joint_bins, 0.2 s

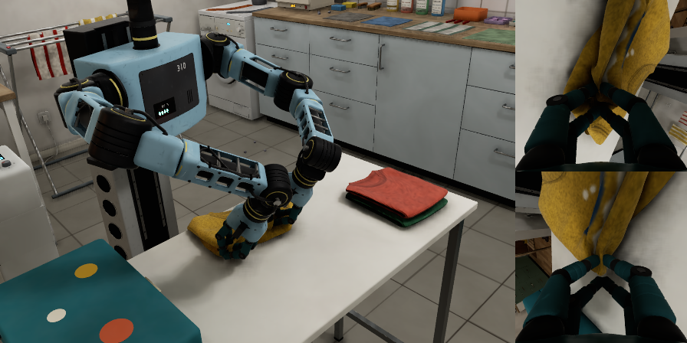R joints 97 29 -123 84 123 -86 37, 397 -172 36, -54 -7 -84, 83 10 -55, 0, tips 19 -8 131, 19 8 132, -19 6 132, -19 -3 132. L joints 72 6 -86 59 -78 99 -119, 418 -5 36, -54 -7 -84, -83 -10 54, 0, tips 19 5 132, 19 -11 132, -19 -6 130, -19 3 131. Torso joints 662. Base. Camera 969 -841 688, -51 72 -47, 83 55 -6

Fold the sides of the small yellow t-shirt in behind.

125 123 129 123 128 125 125 0 128 128 128 128 128 128 128 128 128 128 128 128 126 132 129 131 130 128 130 0 128 128 128 128 128 128 128 128 128 128 128 128 128 128 128 128
